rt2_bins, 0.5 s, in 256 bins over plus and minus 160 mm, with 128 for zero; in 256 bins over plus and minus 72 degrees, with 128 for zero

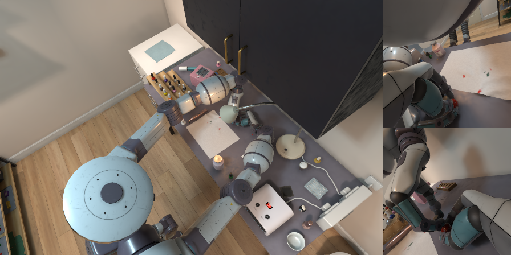R 826 328 15, -58 68 -45, 76 65 -1, 11, tips 22 36 153, 23 80 155, 9 56 79. L 822 338 55, 1 -2 -100, 73 69 0, 3, tips 23 -46 153, 34 -69 154, 9 -70 154. Base. Camera 316 -329 1339, 17 50 -85, 83 -54 -16

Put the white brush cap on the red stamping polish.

0 128 128 128 128 128 128 255 128 128 128 128 128 128 128 128 129 128 127 128 128 128 93 255 128 128 128 128 128 128 128 128 128 128 128 128
